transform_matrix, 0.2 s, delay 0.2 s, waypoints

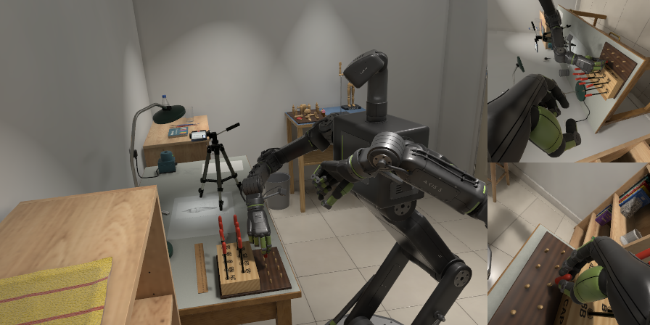R 406 -71 86, -1 -2 -100, 22 98 -2, 4, tips 15 37 124, 24 55 125, 6 56 125, -10 42 57, -22 41 51. L 373 262 401, 65 -18 -74, 28 96 2, 10, tips 18 -29 106, 18 -64 108, 7 -44 74, -10 -40 66, -21 -39 60. Base. Camera 788 1033 837, -27 -90 -34, -94 32 -8
right matrix: -0.976 0.219 -0.006 0.406 0.220 0.975 -0.019 -0.071 0.002 -0.020 -1.000 0.086; gripper: 0.004; thumb: 0.015 0.037 0.124; index: 0.024 0.055 0.125; middle: 0.006 0.056 0.125; ring: -0.010 0.042 0.057; little: -0.022 0.041 0.051
left matrix: -0.705 0.282 0.650 0.373 0.218 0.959 -0.179 0.262 -0.674 0.016 -0.738 0.401; gripper: 0.010; thumb: 0.018 -0.029 0.106; index: 0.018 -0.064 0.108; middle: 0.007 -0.044 0.074; ring: -0.010 -0.040 0.066; little: -0.021 -0.039 0.060
base: 0.000 0.000 0.000

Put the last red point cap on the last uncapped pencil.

right matrix: -0.976 0.216 -0.002 0.406 0.216 0.976 -0.022 -0.054 -0.003 -0.022 -1.000 0.124; gripper: 0.000; thumb: 0.016 0.049 0.120; index: 0.022 0.049 0.123; middle: 0.006 0.050 0.122; ring: -0.011 0.042 0.056; little: -0.021 0.041 0.052
left matrix: -0.704 0.282 0.651 0.373 0.220 0.959 -0.177 0.263 -0.675 0.019 -0.738 0.401; index: 0.018 -0.064 0.107; middle: 0.006 -0.043 0.074
